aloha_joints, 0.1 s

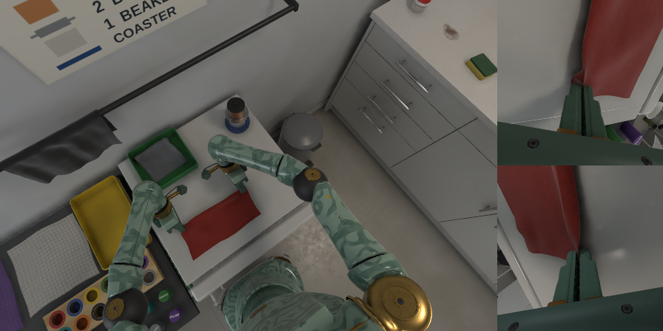R joints 73 16 -80 49 135 -131 -9, 490 -177 872, -51 0 -86, 86 -1 -51, 3. L joints 79 2 -92 39 138 -118 -13, 497 73 873, -46 -1 -89, -89 1 46, 2. Torso joints 355. Base. Camera 307 -72 1795, 25 -18 -95, -58 -82 0
[1.373, 0.035, -1.608, 0.678, 2.404, -2.067, -0.231, 0.01, 1.281, 0.287, -1.396, 0.852, 2.361, -2.291, -0.158, 0.03, 0.355, 0.000, 0.000, 0.000]

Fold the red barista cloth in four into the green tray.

[1.375, 0.046, -1.608, 0.702, 2.376, -2.040, -0.234, 0.00, 1.281, 0.284, -1.395, 0.843, 2.358, -2.291, -0.163, 0.05, 0.355, 0.000, 0.000, 0.000]
